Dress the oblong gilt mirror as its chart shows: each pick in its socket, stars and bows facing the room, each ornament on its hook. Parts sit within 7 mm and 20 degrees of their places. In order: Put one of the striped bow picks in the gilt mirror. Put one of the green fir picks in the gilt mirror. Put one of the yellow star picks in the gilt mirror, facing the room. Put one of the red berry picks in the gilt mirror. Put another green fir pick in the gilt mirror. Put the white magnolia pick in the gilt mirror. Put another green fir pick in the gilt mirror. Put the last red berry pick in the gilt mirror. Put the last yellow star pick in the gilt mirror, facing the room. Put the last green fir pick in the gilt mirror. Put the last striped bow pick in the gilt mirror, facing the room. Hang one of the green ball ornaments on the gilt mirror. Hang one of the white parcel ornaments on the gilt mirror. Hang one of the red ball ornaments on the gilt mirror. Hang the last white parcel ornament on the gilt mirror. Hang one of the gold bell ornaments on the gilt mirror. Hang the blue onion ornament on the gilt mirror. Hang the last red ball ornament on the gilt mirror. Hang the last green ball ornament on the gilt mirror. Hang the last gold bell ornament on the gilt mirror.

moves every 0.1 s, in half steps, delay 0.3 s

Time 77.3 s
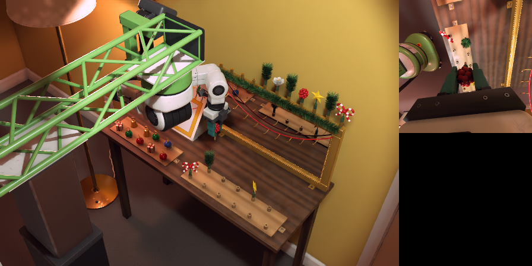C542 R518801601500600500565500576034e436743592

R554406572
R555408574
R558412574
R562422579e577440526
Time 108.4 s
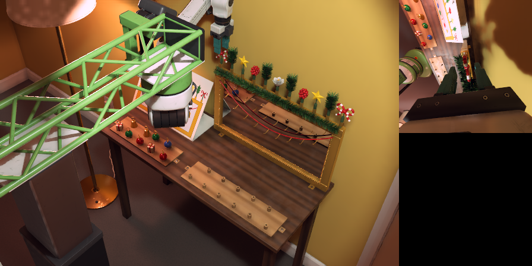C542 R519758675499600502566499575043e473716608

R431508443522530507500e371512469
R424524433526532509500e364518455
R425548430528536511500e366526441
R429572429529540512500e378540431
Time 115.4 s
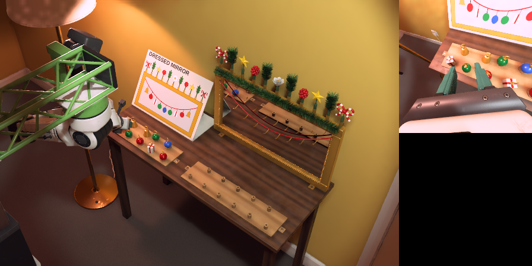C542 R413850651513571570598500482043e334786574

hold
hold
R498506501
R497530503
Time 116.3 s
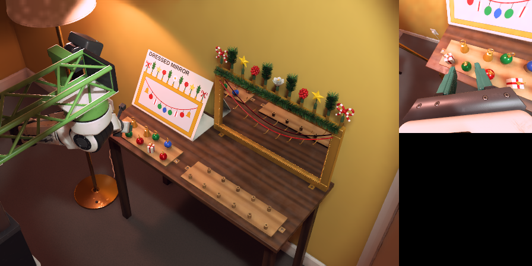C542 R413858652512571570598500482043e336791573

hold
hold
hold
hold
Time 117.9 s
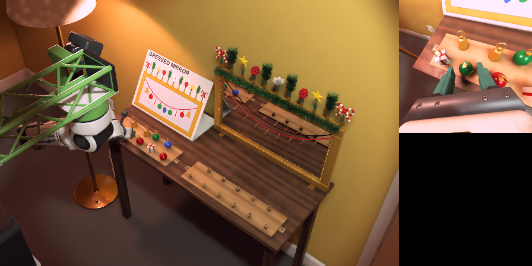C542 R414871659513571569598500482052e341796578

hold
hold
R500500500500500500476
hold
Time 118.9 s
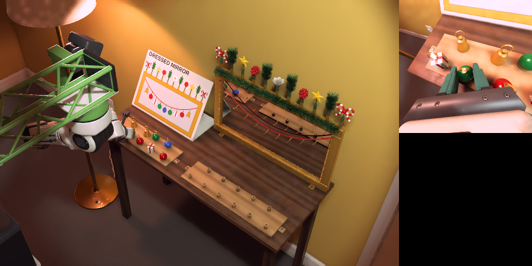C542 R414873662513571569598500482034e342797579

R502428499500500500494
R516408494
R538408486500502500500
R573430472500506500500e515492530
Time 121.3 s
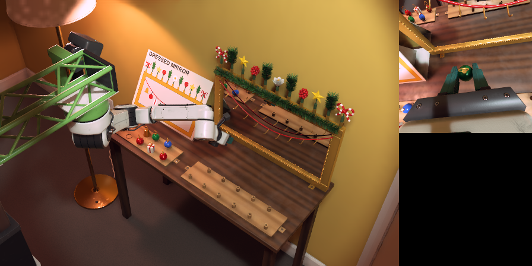C542 R535838616544571555578500437033e430801611

R554504548
R525502532
R507498515
hold
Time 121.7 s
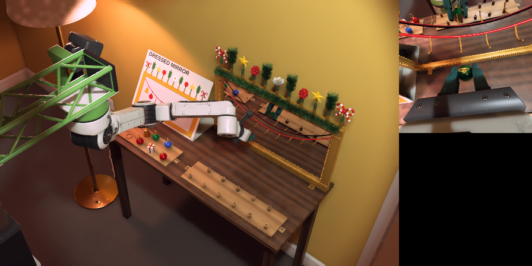C542 R554839625546571554576500435033e445796609

hold
hold
hold
R498500501
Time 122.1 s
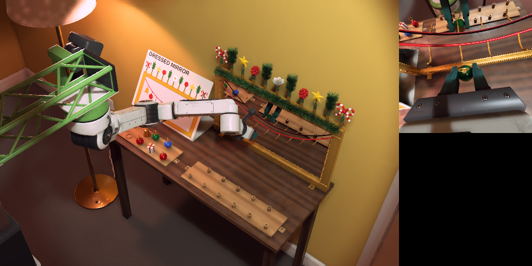C542 R555839626546570554576500435033e446795609

hold
R498500501
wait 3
R509500508
R518500518
R520502520
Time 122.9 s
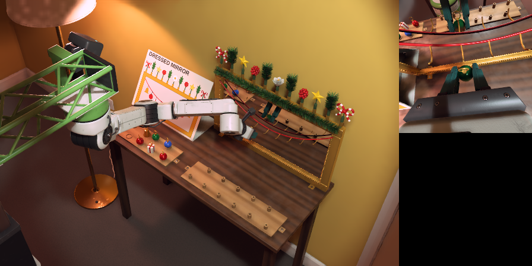C542 R555839627546571554576500435033e445795609

R514508517
R512512511
R509514511500500500500
hold
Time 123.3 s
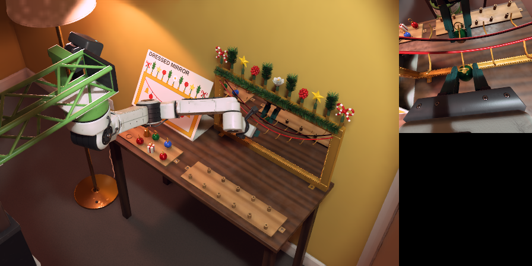C542 R558840630546571554576500435033e448794609

R501502502
hold
hold
hold
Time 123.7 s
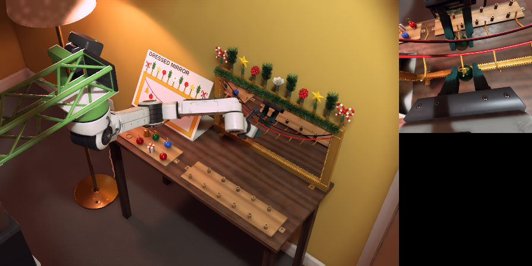C542 R560842632546571554576500435033e450794608

hold
R500500497
hold
hold
R500498500
hold
R500498500500500500510
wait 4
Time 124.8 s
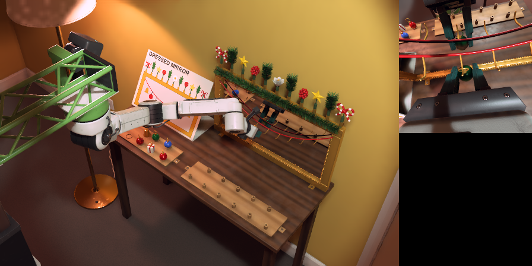C542 R560842632546571554576500435033e450794608

hold
R497496497
R483474480
R464452465
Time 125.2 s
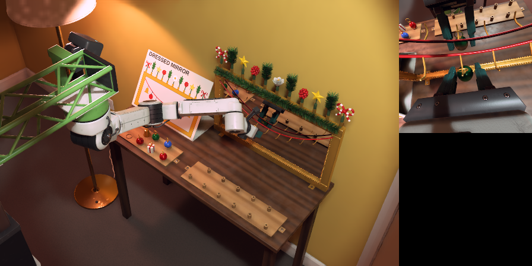C542 R560842632546571554576500435043e450794608

R442446463500498500500
R423456474500496500500
R398478498500492500500
R381500521498488501500
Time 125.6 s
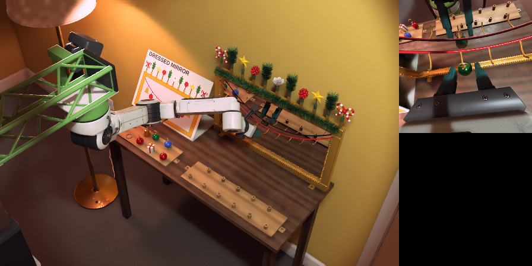C542 R555836627546570554576500435043e444794611

R373514533498486501500
R372518536500484503500
R372520536501484502500e387526491
R374520537500486500500e384524484
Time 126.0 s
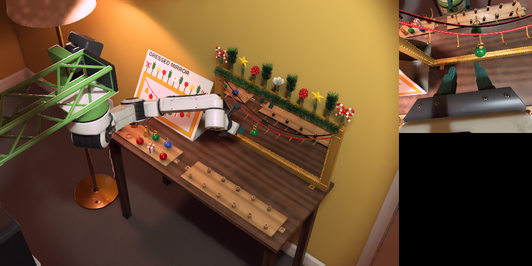C542 R532832627543570556580499440043e423798615

R374518537498486501500e384516478
R372518536498484501500e387508476
R372518536500484500500e387502470
R372520536500486500500e389498463
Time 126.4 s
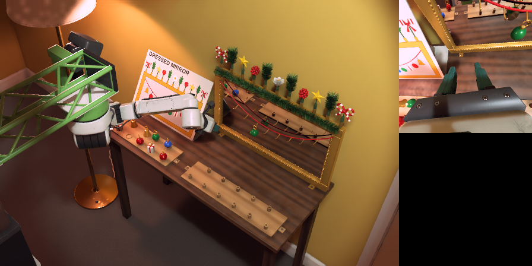C542 R502837636536571561586500450043e399802612

R375518536500486503500e393494458
R375518536498486501500
R374518537500484500500
R372518536500484500500
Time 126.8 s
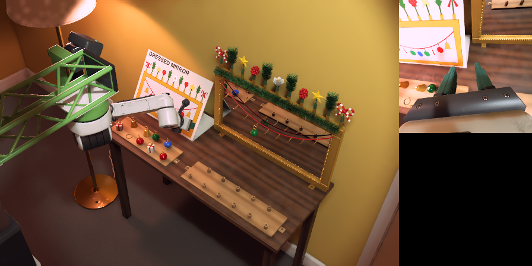C542 R479840643530570564591499458043e375802604

R374518534498486501500e414478442
R374516534498486501500e421478439
R375516536500486500500e428474441
R377518535500486500500e435472443
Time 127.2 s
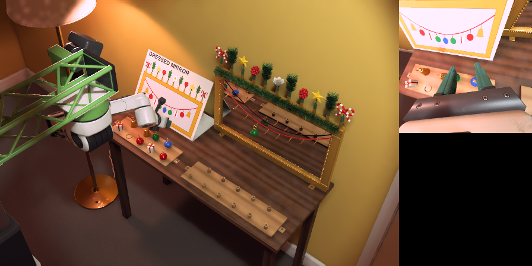C542 R452844650523570567595500468043e354798592

R375520533500486500500e445472445
R375522533500486500500e453472448
R387536531500488500500e465482456
R404552527500490500500e479494466
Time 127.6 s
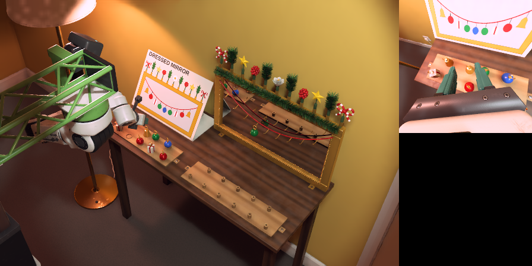C542 R421849659515571569598500479043e340792580

R439558515e495510478
R471552506e505518488
R493532501
hold
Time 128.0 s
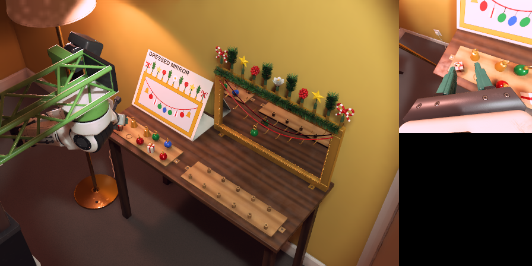C542 R402857664510571570599500486043e335791572

R500500500
hold
R500502503
R502514514
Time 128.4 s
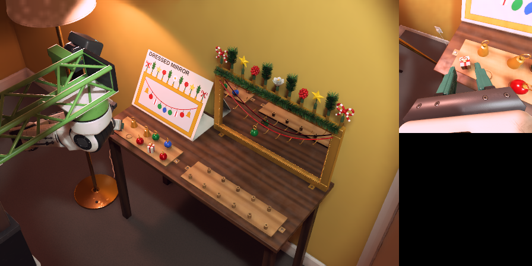C542 R400863664510571570599499486043e335792571

R505528527500502500500
R506532532
R505530530
R503526529
R504522523
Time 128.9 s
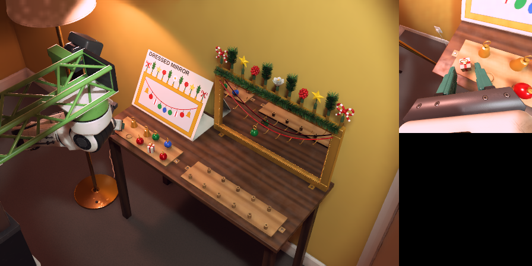C542 R401868669511571570599500485043e338794576

R502512511
R500504503
hold
hold
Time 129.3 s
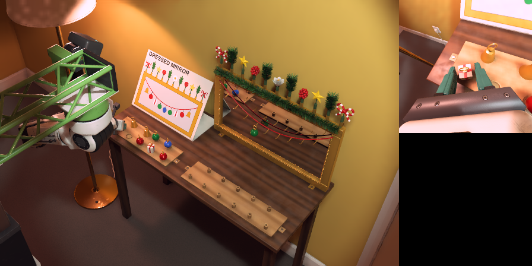C542 R402872674511571570599499485043e342795579

R500500500500500500477
hold
hold
hold
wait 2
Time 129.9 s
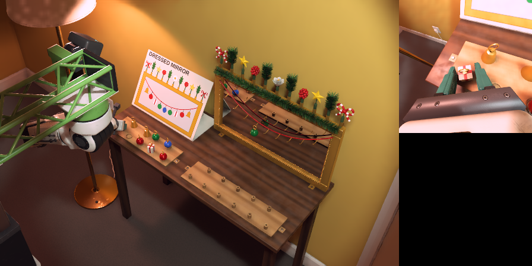C542 R402873674511571570599500485037e342795579

R500492500
R500460500e489484499
R503426497501500502493e479468500
R519408492e480458507
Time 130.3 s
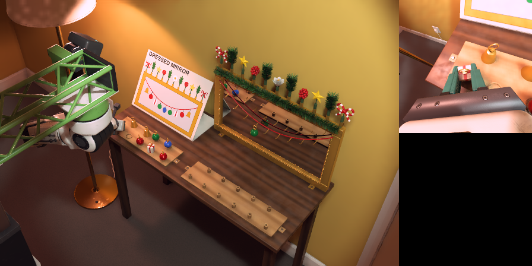C542 R402872674511571570599499485027e342795580

R544408484500504500500e490464513
R577430470500508500500e505484522
R605456457500514500500e523506530
R621472451500516500500e537520537
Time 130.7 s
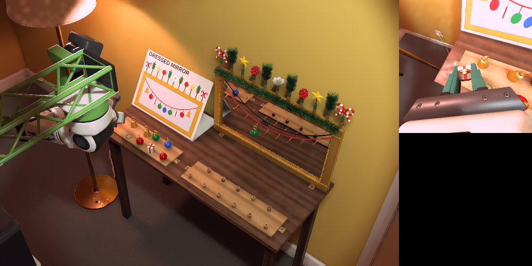C542 R408852671512570570599500484026e338788581

R624478449500516500500e546524542
R625482449500516500500e553524547
R625482449500516500500e560526549
R623482450500516500500e570524551
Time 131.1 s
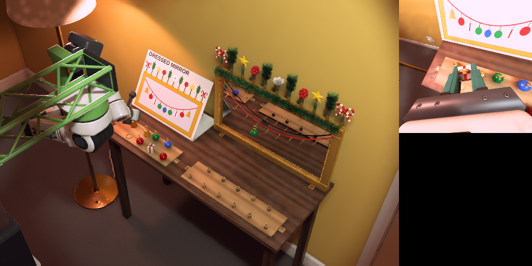C542 R434847661519571568596500472026e345790588

R625482449500516500500e577524550
R625480449500516500500e584522552
R625482449500516500500e591522548
R623482450500516500500
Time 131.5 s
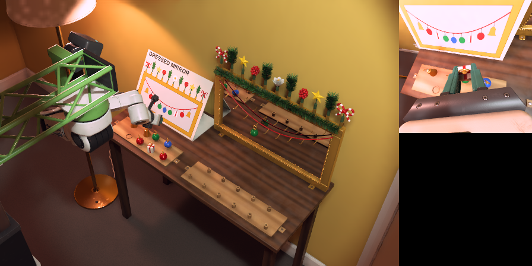C542 R457843651526571566593500463026e359796599

R623480450500516500500
R623480447502516499500
R623482447502516499500
R623482447500516500500e615504523
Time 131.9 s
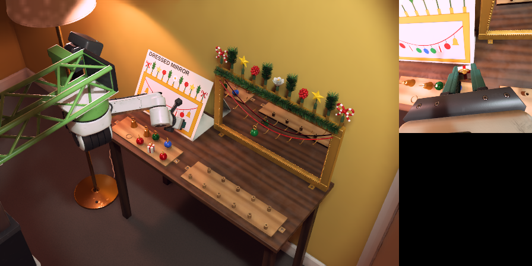C542 R487839639534571561587500451026e381799609

R625482449499518498500e614500516
R625482456499518498500e614494510
R626484471502516499500
R625492504502512499500
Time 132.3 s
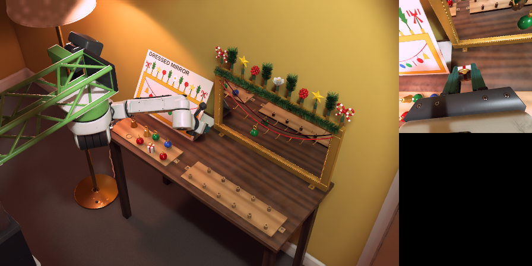C542 R510836629541571557581500442026e405799615

R616500534
R587504549
R554504548
R526502533
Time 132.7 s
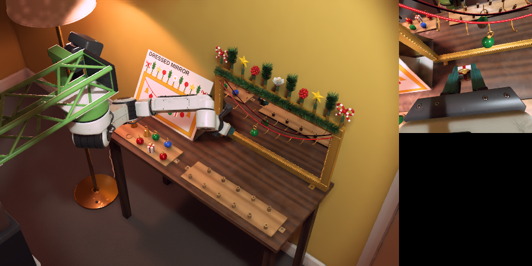C542 R537834629545571554576500435026e429795615

hold
hold
hold
hold
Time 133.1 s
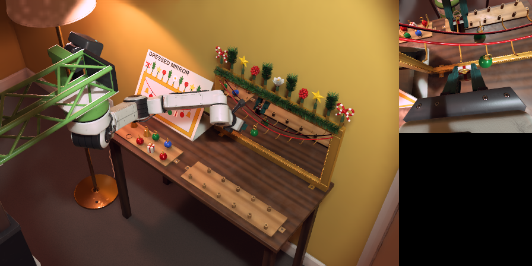C542 R545835635546571554576500435026e435793615

hold
hold
R498498504
hold
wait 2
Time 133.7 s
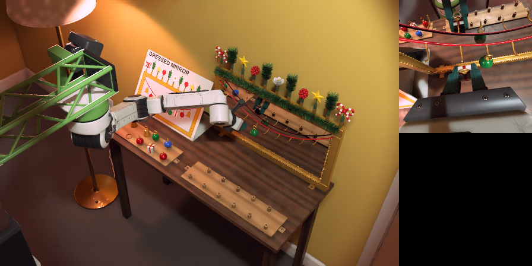C542 R544835635546571554576500435026e435793615

R509500508
R517502517
R520506520500502500500
R517508517
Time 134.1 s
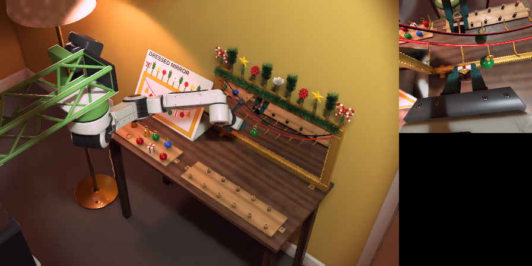C542 R545835636546571554576500435026e435793615

R513512512
R508514509
R504510505
hold
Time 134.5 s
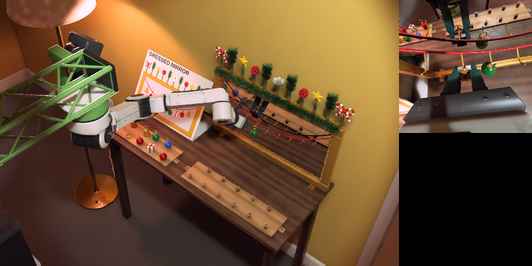C542 R548836640546571554576500435026e438792614

hold
hold
hold
R502498499
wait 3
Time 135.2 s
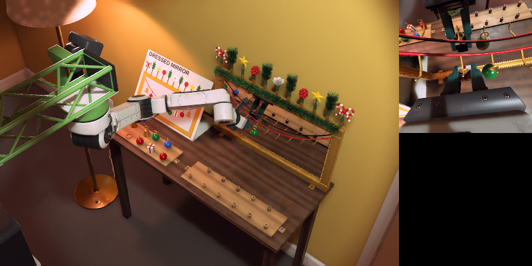C542 R549838641546571554576500435026e439792614

R500500500500500500517
hold
hold
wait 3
R491486489
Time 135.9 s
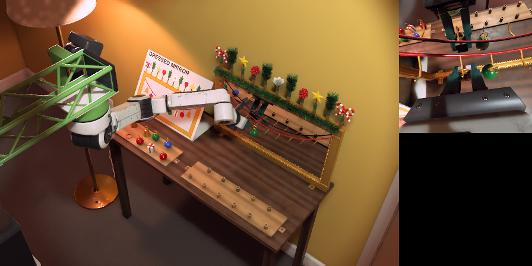C542 R550838641546571553576500435039e439792614

R475462471
R455448460
R435452455500502500500
R414474461498506501500
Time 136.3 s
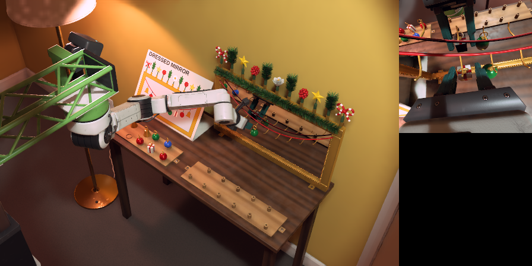C542 R548836639546571554576500435043e437792615

R395502469498512501500
R384524478500516500500
R381532481500516500500
R382536482498518501500
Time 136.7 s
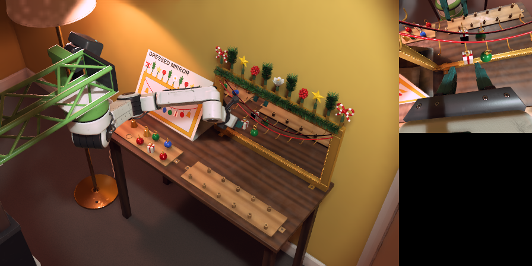C542 R530829630549571551572500431043e420794618

R382536482498518501500
R381536484500518500500
R381536484498518501500
R381536484498518501500e366468451
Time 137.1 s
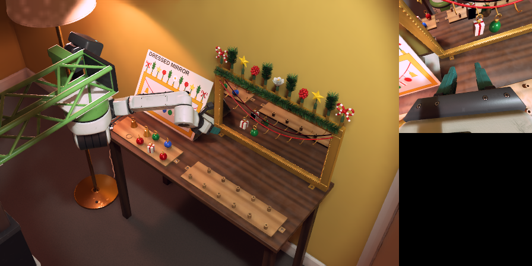C542 R508835627554570546564500423043e390797614

R381536484498518501500e374456448
R381536484500518500500
R380538487500518500500
R388546486498516501500
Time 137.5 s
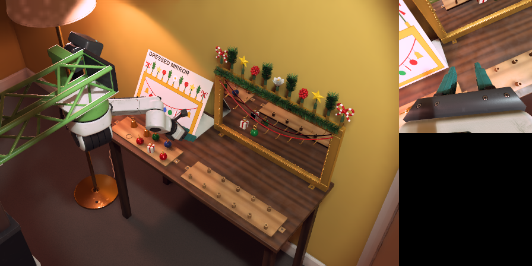C542 R482843623560571538554500416043e362791604

R399562487498512501500e449426480
R424568491500508500500
R458562494
R485544497
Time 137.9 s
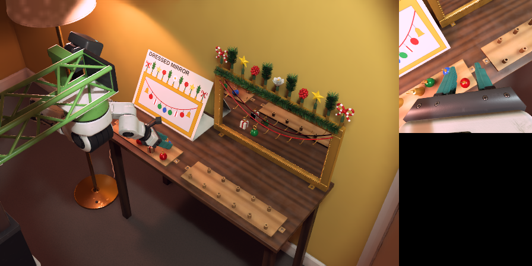C542 R456854620564571530543500410043e344775596

R497520500
hold
hold
R514514507498500501509
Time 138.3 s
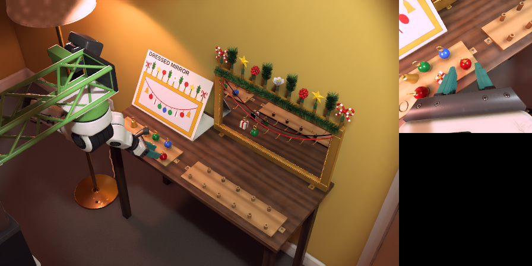C542 R450863619565570530541500409043e343776594

R528530511
R533534514
R529530512
R525528510
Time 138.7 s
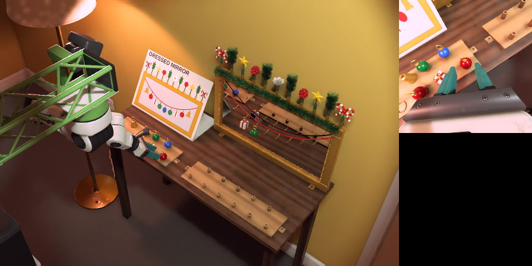C542 R452865620564571529541500409043e346779596

R521522509
R512512505
Re500510494
hold
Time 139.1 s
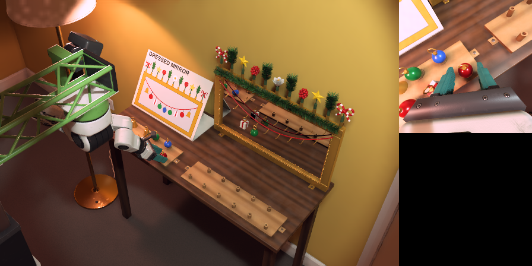C542 R458872623564571529541500409052e352785599

hold
R500500500500500500475
hold
hold
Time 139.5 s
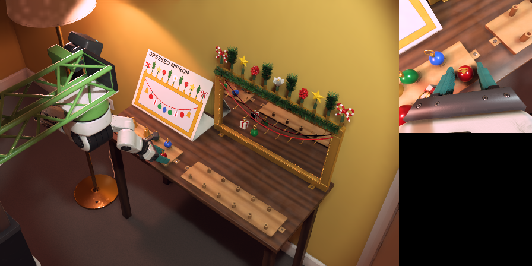C542 R459873623564571529541500409052e352786599

hold
hold
hold
R500494500
R500466500
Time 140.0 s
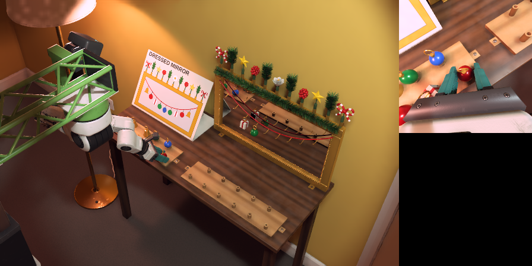C542 R459873623564571529541500409035e352786599

R501434502
R513410502
R530400501500498500500e500456518
R559410505500492500500e520502517
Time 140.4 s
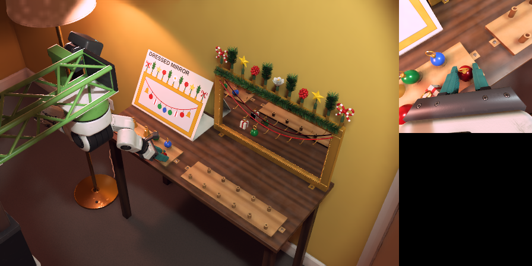C542 R459868623564571529541500409033e351781600

R586426508502482499500e547548521
R603442509502478499500e577570529
R607450511500476500500
R610456511500476500500
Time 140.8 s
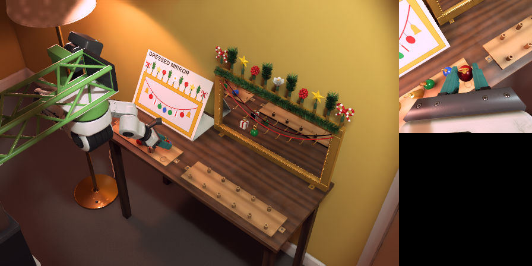C542 R471847624562571533547500412033e355780604

R610458511502476499500
R608456513502476499500
R610458514503476500500
R609464523501476502500e641508524
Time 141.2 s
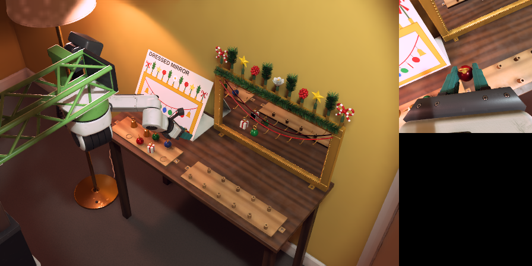C542 R494837627556571543561500421033e379791613

R608470534500478500500
R601482550502486499500
R593492562
R570498561
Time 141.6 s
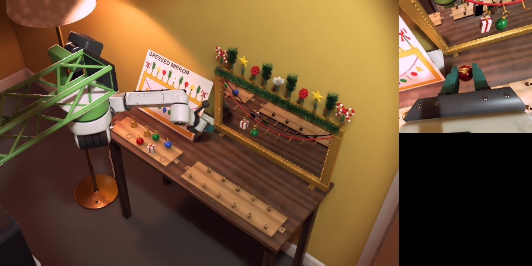C542 R514830631548571551573500432033e408792619

R548502546
R522502526
hold
hold
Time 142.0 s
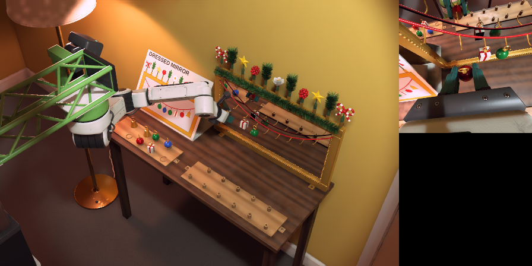C542 R532829642546571554576500435033e423788620

hold
hold
R500500500
R505500506
